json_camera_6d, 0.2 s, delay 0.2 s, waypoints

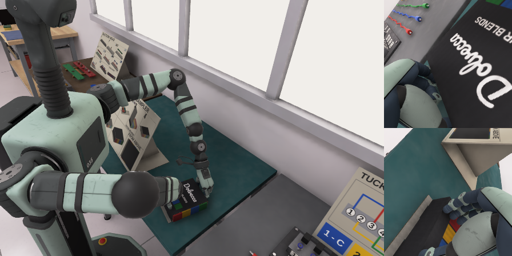R -97 273 939, 9 76 64, -41 -56 72, 57, tips 13 4 105, 18 74 106, 3 75 105, -10 75 102. L 38 277 1029, -14 83 54, -49 -53 69, 10, tips 15 -24 91, 15 -55 92, 5 -37 62, -8 -34 56. Base. Camera 1689, 6 -81 -59
{"right": {"position": [-0.097, 0.273, 0.939], "rotation": [-0.908, 0.331, -0.258, -0.409, -0.560, 0.720], "gripper": 0.057, "thumb": [0.013, 0.004, 0.105], "index": [0.018, 0.074, 0.106], "middle": [0.003, 0.075, 0.105], "ring": [-0.010, 0.075, 0.102]}, "left": {"position": [0.038, 0.277, 1.029], "rotation": [-0.858, 0.169, -0.485, -0.494, -0.530, 0.689], "gripper": 0.010, "thumb": [0.015, -0.024, 0.091], "index": [0.015, -0.055, 0.092], "middle": [0.005, -0.037, 0.062], "ring": [-0.008, -0.034, 0.056]}, "base": [0.000, 0.000, 0.000]}

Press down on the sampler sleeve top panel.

{"right": {"position": [-0.113, 0.277, 0.919], "rotation": [-0.908, 0.329, -0.260, -0.409, -0.554, 0.725], "gripper": 0.040, "thumb": [0.014, 0.020, 0.104], "index": [0.018, 0.066, 0.106], "middle": [0.004, 0.070, 0.105], "ring": [-0.011, 0.076, 0.102]}, "left": {"position": [0.038, 0.276, 1.030], "rotation": [-0.860, 0.176, -0.479, -0.493, -0.529, 0.691], "gripper": 0.010, "thumb": [0.015, -0.023, 0.090], "index": [0.014, -0.054, 0.091], "middle": [0.005, -0.037, 0.063], "ring": [-0.009, -0.034, 0.056]}, "base": [0.000, 0.000, 0.000]}
